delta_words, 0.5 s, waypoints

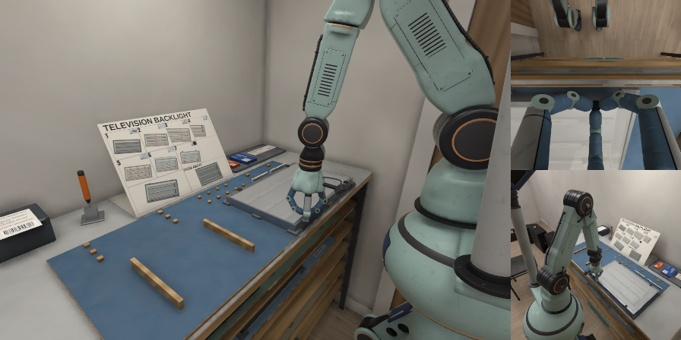R 148 405 656, 0 100 0, -93 0 -36, 11, tips 0 -14 130, 12 7 130, -12 6 130. Base. Camera 440, 1 37 93, 100 -1 0

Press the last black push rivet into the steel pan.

R right 1 up 1 away 1 tipaway 0 close 11t500511496i485492492m515491491 B500500500
